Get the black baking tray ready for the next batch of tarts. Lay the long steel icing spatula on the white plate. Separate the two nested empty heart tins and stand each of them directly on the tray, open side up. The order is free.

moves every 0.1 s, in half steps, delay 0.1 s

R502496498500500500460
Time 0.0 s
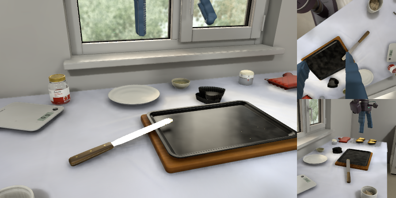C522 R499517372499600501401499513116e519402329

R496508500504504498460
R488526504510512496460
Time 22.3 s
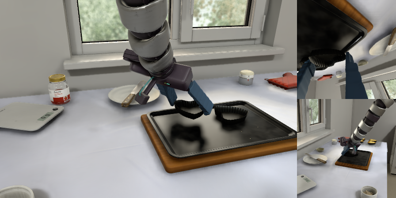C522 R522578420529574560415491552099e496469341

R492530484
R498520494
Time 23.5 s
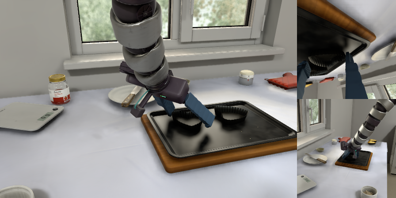C522 R521583418529575560416491553116e496473341

R502494500
R498478502
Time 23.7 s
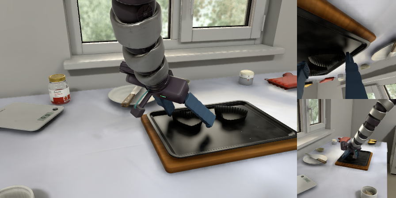C522 R521583418529575560416491553116e496473341

R496458502
R498434502496500502500
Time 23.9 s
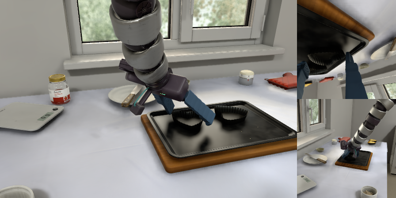C522 R520579419529575560415491553116e495470340

R500420498490500504500
R498424496486502506500
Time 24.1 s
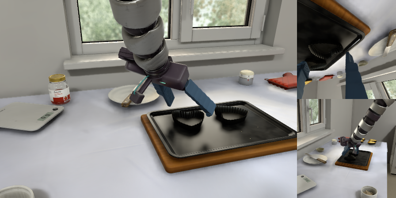C522 R520571419528577557415491553116e495460342

R500436496488502506500
R502464496492500504500
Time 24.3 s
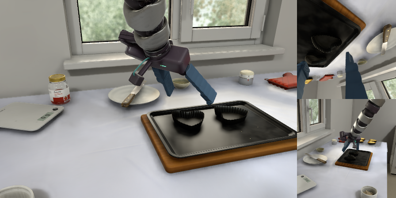C522 R520563418526580553416492554116e499449346

hold
hold
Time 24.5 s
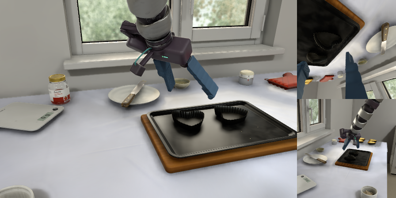C522 R520562418525581552416492553116e501447347

R500496498
hold
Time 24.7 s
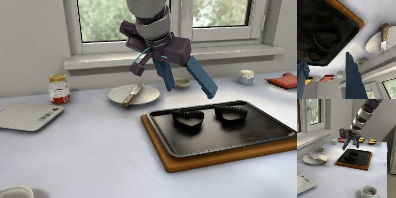C522 R520562418525581552416492553116e500447347

hold
hold
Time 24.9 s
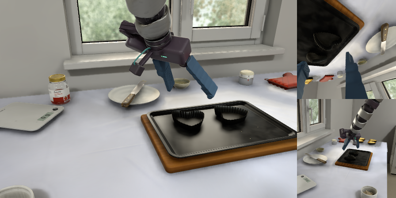C522 R520562418525581552416492553116e500447346

hold
hold
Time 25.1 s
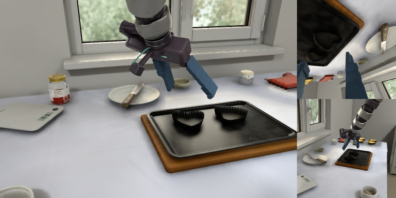C522 R520562418526581552416492553116e500447347

hold
hold
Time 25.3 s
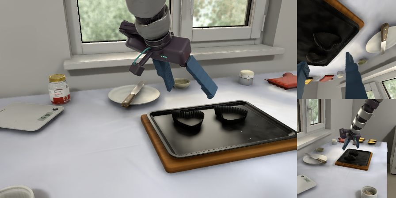C522 R520562418526581552416492553116e500447346

hold
hold
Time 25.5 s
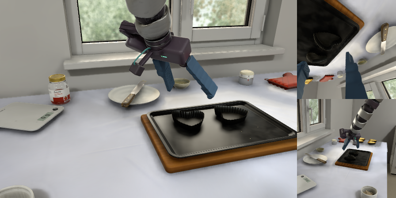C522 R520562418526581552416492553116e500447347

done
